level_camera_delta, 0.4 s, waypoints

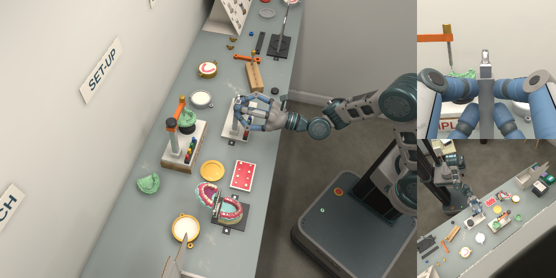R 104 791 688, -94 1 33, 24 72 65, 23, tips 0 -22 155, 20 0 155, 0 20 156, -21 0 156. Base. Camera 947, 0 82 58, 100 0 0

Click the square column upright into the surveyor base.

R500507500500498500485t500531481i452498454m500451451r549498452 B500500500
